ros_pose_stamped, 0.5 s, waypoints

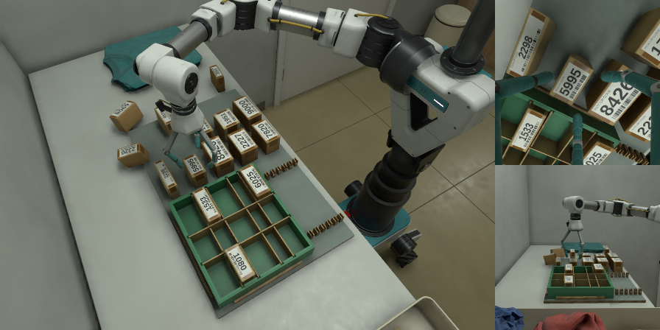R 604 -269 103, 0 0 -100, -100 -1 0, 78, tips 0 -46 199, 39 23 199, -39 23 199. Base. Camera 751 301 875, -28 -50 -82, -87 50 -1
pose: {position: {x: 0.6042, y: -0.2686, z: 0.1028}, orientation: {x: -0.710, y: 0.704, z: 0.002, w: 0.001}}
gripper: {position: 0.0782}
thumb: {thumb_x: 0.0000, thumb_y: -0.0456, thumb_z: 0.1992}
index: {index_x: 0.0392, index_y: 0.0229, index_z: 0.1989}
middle: {middle_x: -0.0394, middle_y: 0.0228, middle_z: 0.1993}
base: {forward: 0.0000, left: 0.0000, turn_left: 0.000}

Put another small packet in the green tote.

pose: {position: {x: 0.6046, y: -0.2686, z: 0.0784}, orientation: {x: -0.710, y: 0.704, z: -0.001, w: -0.001}}
gripper: {position: 0.0786}
thumb: {thumb_x: 0.0000, thumb_y: -0.0465, thumb_z: 0.1993}
index: {index_x: 0.0394, index_y: 0.0229, index_z: 0.1989}
middle: {middle_x: -0.0395, middle_y: 0.0228, middle_z: 0.1993}
base: {forward: 0.0000, left: 0.0001, turn_left: 0.000}
